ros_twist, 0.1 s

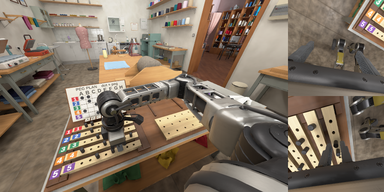R 346 -101 62, 0 0 -100, -97 26 0, 22. L 333 228 183, 0 0 -100, 0 -100 0, 110. Base. Head -36 33. Camera 112 -52 439, 68 -49 -55, -59 -81 0

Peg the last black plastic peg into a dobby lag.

right_twist: {linear: {x: 0.000, y: 0.000, z: 0.007}, angular: {x: 0.00, y: 0.00, z: 0.00}}
right_gripper: {position: 0.022}
left_twist: {linear: {x: 0.000, y: 0.000, z: 0.000}, angular: {x: 0.00, y: 0.00, z: 0.00}}
left_gripper: {position: 0.110}
cmd_vel: {linear: {x: 0.000, y: 0.000}, angular: {z: 0.00}}
head: {pan: 0.00, tilt: 0.00}
